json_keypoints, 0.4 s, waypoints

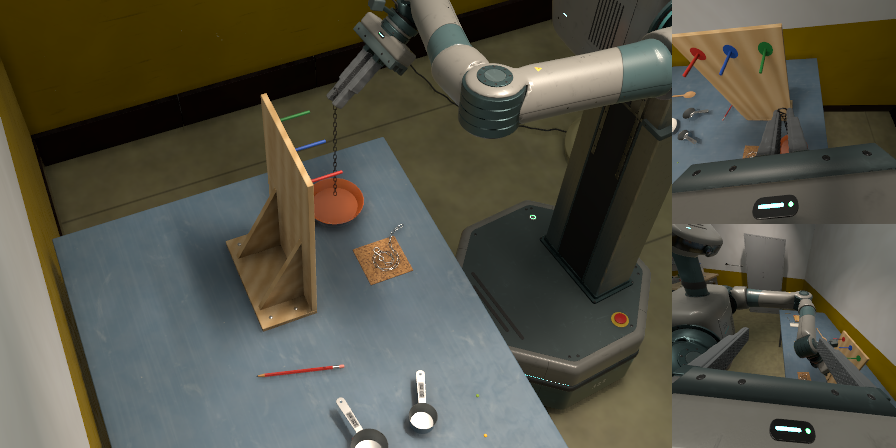R 295 -286 1458, 21 94 -29, 97 -22 -3, 128. L 611 -147 1146, 75 3 -66, 4 -100 0, 11. Camera 1243 996 2472, -29 -53 -80, -88 48 0
{"right": {"points": [270.8, -398.5, 1492.8, 223.4, -269.7, 1460.4, 367.6, -302.8, 1456.0]}, "left": {"points": [520.7, -151.0, 1225.0, 611.4, -162.9, 1145.8, 610.1, -131.7, 1145.7]}}

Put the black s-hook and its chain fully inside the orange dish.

{"right": {"points": [270.9, -398.3, 1492.9, 223.5, -269.6, 1460.4, 367.7, -302.7, 1456.1]}, "left": {"points": [519.4, -150.9, 1054.9, 611.2, -162.4, 977.0, 610.1, -133.3, 976.8]}}
